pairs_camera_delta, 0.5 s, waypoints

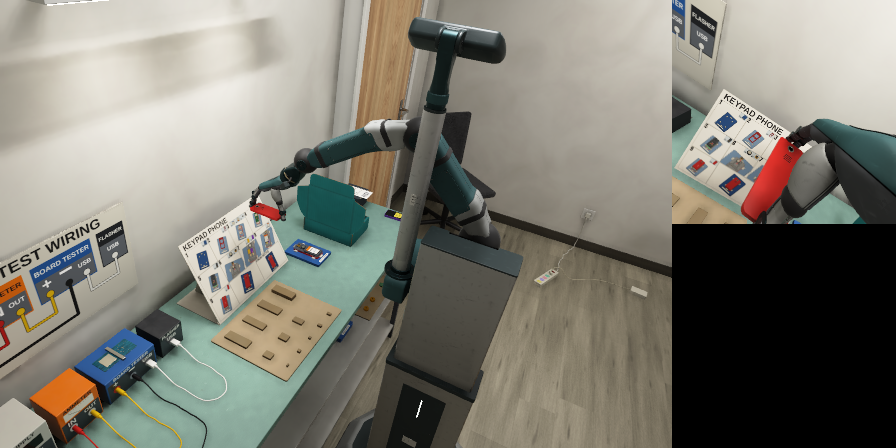R -224 -41 1482, -16 89 43, -84 -35 42, 96, tips 15 -19 120, 21 111 122, 4 111 123. Base. Camera 1150, 9 -83 -55

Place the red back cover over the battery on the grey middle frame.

position x=-1 y=-7 z=-5 rotation rx=-0.1 ry=-0.1 rz=+0.0 thumb thumb_x=+0 thumb_y=+5 thumb_z=+2 index index_x=+0 index_y=-4 index_z=+2 middle middle_x=+0 middle_y=-2 middle_z=+1 | base forward=+0 left=+0 turn_left=+0.0
